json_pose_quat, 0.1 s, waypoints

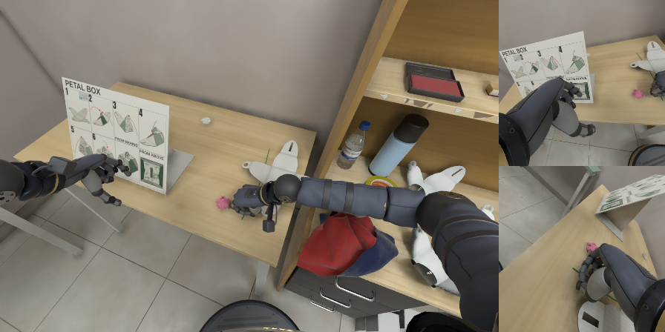R 443 -4 -4, 2 5 -100, 37 93 5, 0, tips 17 40 107, 19 51 108, 7 44 69, -10 40 61, -21 39 56. L 429 292 204, 0 -34 -94, -100 0 0, 46, tips 15 -5 125, 15 -88 125, 6 -44 74, -10 -40 67, -22 -39 60. Base. Head -3 52. Camera 125 -4 652, 62 -3 -79, -5 -100 0
{"right": {"position": [0.443, -0.004, -0.004], "rotation": [0.006, 0.189, 0.982, 0.025], "gripper": 0.000, "thumb": [0.017, 0.040, 0.107], "index": [0.019, 0.051, 0.108], "middle": [0.007, 0.044, 0.069], "ring": [-0.010, 0.040, 0.061], "little": [-0.021, 0.039, 0.056]}, "left": {"position": [0.429, 0.292, 0.204], "rotation": [0.122, 0.697, -0.696, 0.122], "gripper": 0.046, "thumb": [0.015, -0.005, 0.125], "index": [0.015, -0.088, 0.125], "middle": [0.006, -0.044, 0.074], "ring": [-0.010, -0.040, 0.067], "little": [-0.022, -0.039, 0.060]}, "base": [0.000, 0.000, 0.000], "head": [-0.051, 0.906]}

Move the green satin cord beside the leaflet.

{"right": {"position": [0.443, -0.004, 0.016], "rotation": [0.004, 0.196, 0.980, 0.023], "thumb": [0.018, 0.046, 0.104], "index": [0.020, 0.045, 0.104], "middle": [0.007, 0.045, 0.063], "ring": [-0.011, 0.042, 0.057], "little": [-0.021, 0.041, 0.052]}, "left": {"position": [0.430, 0.292, 0.204], "gripper": 0.045, "thumb": [0.015, -0.005, 0.124], "middle": [0.006, -0.044, 0.075], "ring": [-0.010, -0.040, 0.066], "little": [-0.021, -0.039, 0.059]}, "base": [0.001, 0.000, 0.000], "head": [-0.052, 0.905]}
